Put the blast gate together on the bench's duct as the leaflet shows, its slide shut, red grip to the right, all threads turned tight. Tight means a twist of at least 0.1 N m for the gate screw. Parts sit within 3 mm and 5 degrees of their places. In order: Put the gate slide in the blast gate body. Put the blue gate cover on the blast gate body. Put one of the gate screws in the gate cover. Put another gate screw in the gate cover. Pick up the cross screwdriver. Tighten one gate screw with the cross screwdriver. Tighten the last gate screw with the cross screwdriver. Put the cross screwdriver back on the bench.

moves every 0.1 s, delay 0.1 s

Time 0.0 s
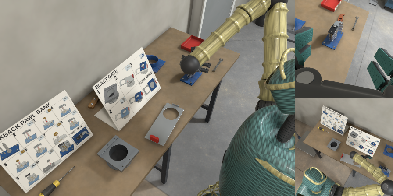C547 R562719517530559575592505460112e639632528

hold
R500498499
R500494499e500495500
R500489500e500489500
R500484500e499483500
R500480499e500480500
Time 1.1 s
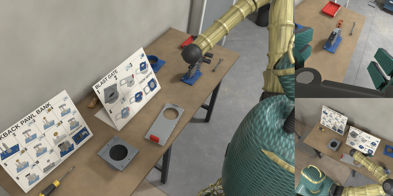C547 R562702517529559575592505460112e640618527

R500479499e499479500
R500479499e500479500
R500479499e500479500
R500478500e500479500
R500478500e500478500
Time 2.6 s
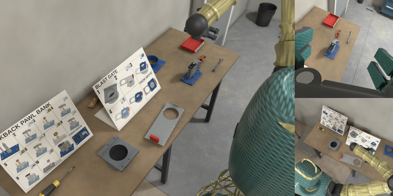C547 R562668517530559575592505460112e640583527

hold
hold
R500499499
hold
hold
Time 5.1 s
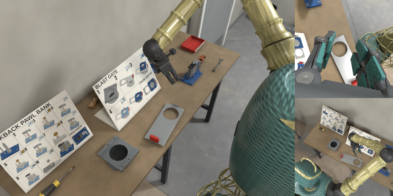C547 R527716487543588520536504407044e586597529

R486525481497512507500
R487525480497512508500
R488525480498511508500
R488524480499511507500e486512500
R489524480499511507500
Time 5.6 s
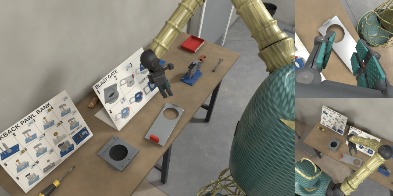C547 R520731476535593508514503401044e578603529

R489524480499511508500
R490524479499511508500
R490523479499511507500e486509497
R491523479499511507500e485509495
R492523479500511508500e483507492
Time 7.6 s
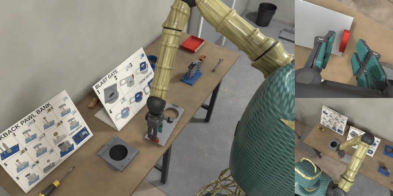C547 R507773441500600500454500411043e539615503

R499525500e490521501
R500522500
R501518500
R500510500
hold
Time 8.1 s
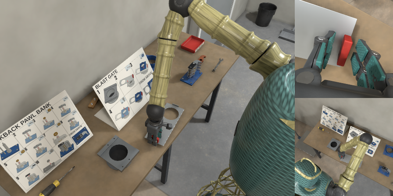C547 R507785441500600500454500411044e533626502

hold
R500499500500500500460
R500500499500500500460
R500500499500500500460
R500500500500500500477
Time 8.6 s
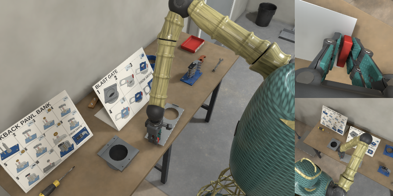C547 R507785441500600500454500411013e533626502

hold
hold
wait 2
R500488499
R500475499500499500500
R502469495500495500500e511476500
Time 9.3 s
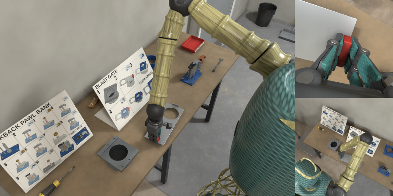C547 R506781441500600500454500411014e534625502

R505470490501491500500e509477497
R506477487501489500500
R506484485501486499500
R506487486501485499500
R508488486501485499500
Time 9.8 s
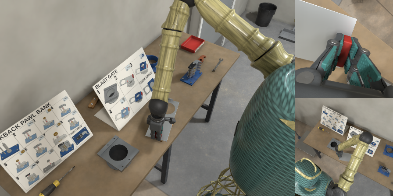C547 R509769435500600500473500404014e538614500

R508487487500484499500e500491493
R508486487500483500500e502491495
R509486488501484500500e502490494
R508487490501485500500
R507488491501485499500
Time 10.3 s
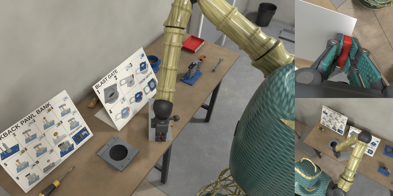C547 R514762428499600500504500400014e538608496

R507489492501485499500
R507488493501485500500
R507488494501484500500
R507489494501484500500e504493499
R506490495501485500500e504495501
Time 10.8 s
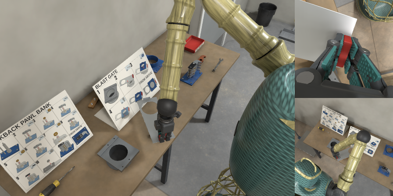C547 R518756424500600501534501406014e540602493

R504491497500486500500e504493499
R504492497500485500500e504492498
R503492497501484500500e503494498
R502493498502484500500
R501494499501485500500
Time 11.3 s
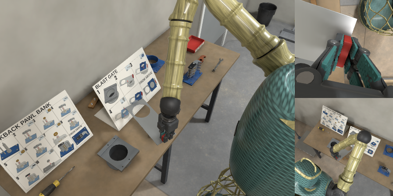C547 R520751423499600501560501420014e542599494

R500495499501486500500
R499496500501485501500
R499496501501484501500e503500504
R498497502500484501500e504502507
R496498503500484500500
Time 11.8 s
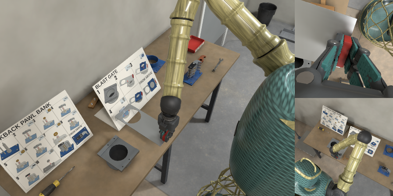C547 R520749423499600501580502440014e544598494

R495499504501485500500
R494499503501486501500
R493499503501485501500
R493500505501485501500e502504507
R492501506500484501500e503506510
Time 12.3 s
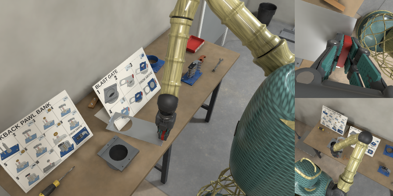C547 R517749425498600501595502469014e544598496

R490502505500484501500e501505506
R489502505500485501500e500504504
R488502505500486501500
R487502505500485501500
R486503506501484501500
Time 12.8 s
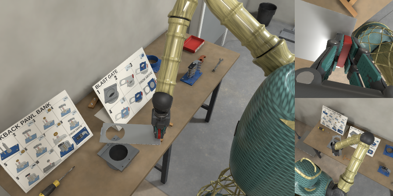C547 R511751428498600500600502499014e545602500

R485504506501484501500e499509506
R483505506500484502500e499512508
R483505506500485502500
R483505505500486501500
R482506505500485501500
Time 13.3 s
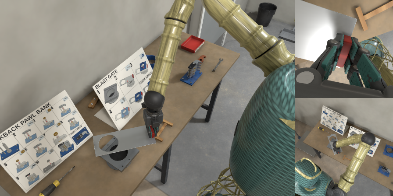C547 R502754431497600500596503529014e544607503

R479506505500484501500e497515507
R478507505500484501500e496517507
R478508505499485501500e495516504
R478507503499486501500e495514503
R477507502500485502500
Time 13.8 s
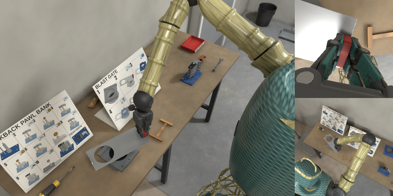C547 R490758434498600498582503557014e541615506

R475507502500485502500
R474509502500485501500
R476511502500486501500e492522502
R480515501499488501500e492523502
R487518500499492501500
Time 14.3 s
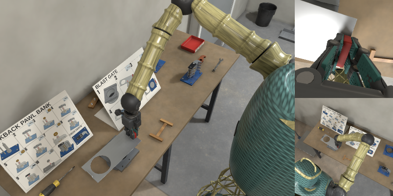C547 R477764435498600498563503578014e536625506

R495519500
R499512499
hold
hold
hold
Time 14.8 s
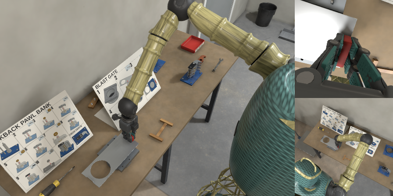C547 R474771435498600498559503581014e533631504

R500501500497499498500
R500503500496498495500
R500504500
R500504500
R499502500
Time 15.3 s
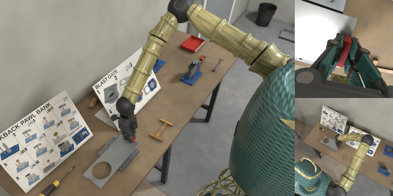C547 R474772435502600495558503582014e533635506

R498500500
R499500501500500502500
R500502501501500503500
R501502499501500503500
R501501498501500502500
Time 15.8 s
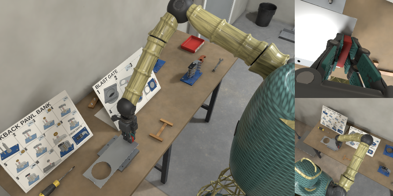C547 R474774436500600496558503582014e532634505

R501500499
hold
hold
R500500500500500500522
hold
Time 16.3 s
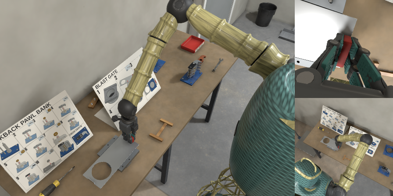C547 R474774436499600497558503582014e532633504

hold
hold
R501498500
R501488500e505495504
R501476500e509487506
